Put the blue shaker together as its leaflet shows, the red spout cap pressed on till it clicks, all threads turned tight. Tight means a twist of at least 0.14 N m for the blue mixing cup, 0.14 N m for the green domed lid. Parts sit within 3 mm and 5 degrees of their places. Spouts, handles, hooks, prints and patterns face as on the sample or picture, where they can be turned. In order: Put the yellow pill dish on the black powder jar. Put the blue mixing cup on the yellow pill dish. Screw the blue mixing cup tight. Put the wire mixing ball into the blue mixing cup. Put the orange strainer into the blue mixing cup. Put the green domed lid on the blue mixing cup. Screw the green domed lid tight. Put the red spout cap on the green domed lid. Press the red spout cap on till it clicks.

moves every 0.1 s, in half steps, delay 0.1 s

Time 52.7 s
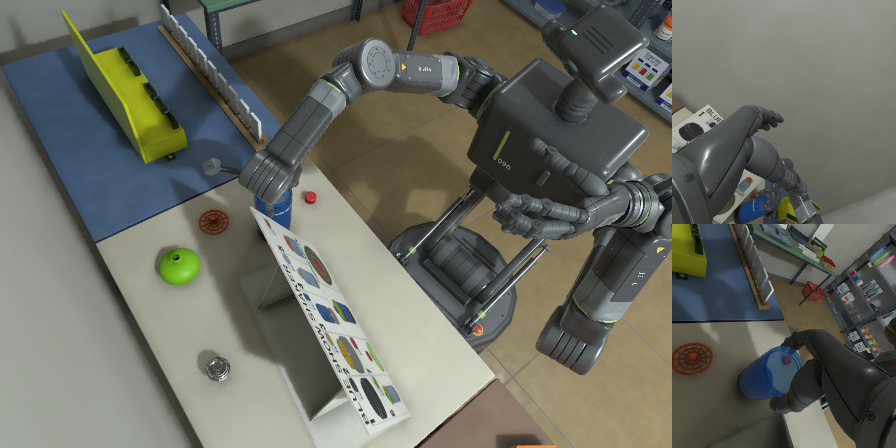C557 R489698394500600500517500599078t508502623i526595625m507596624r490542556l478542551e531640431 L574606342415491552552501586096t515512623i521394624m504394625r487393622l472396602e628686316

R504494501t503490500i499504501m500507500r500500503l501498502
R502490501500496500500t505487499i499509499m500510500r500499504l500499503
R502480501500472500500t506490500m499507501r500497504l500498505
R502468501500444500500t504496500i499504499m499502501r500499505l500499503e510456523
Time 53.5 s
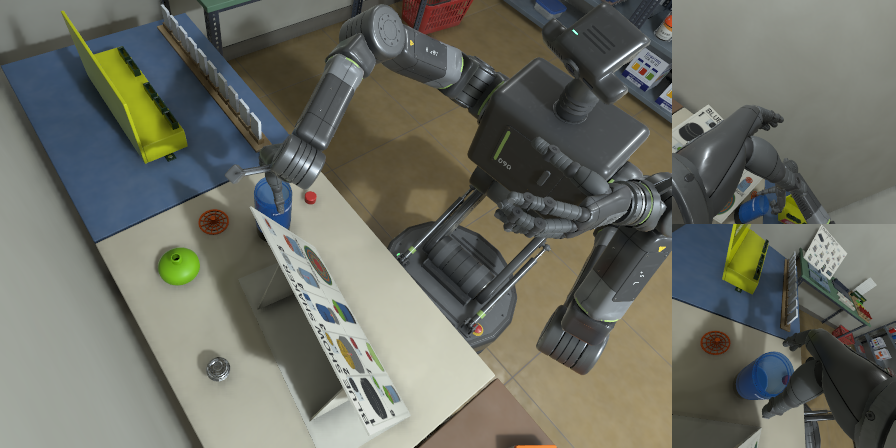C557 R489690395500600500460500592096t514490623i524604625m506605625r490541564l478540557e533629439 L574605342415491552552502586096t515512623i521394624m504394625r487393622l472396602e628685316

R502468501500384500500l500500502e478500609
R503476499500382500500e476516615
R502488501500382500500e471540617
R502492501500384500500
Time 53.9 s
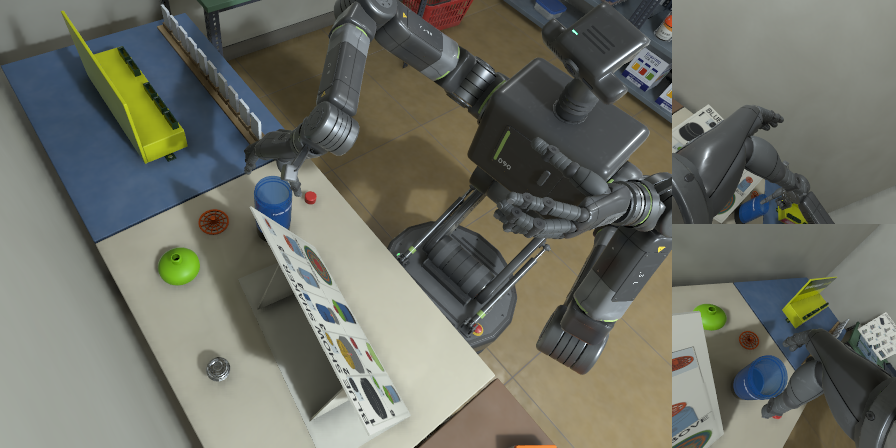C557 R489685394500600500405500531096t515489623i524604625m506604625r490541566l478540559e529629465 L574606342415491552552502586096t515512623i521394624m504394625r487393622l472396602e628686316

R501496503500398500500
R503498503500416500500
R502498501500448500500
hold
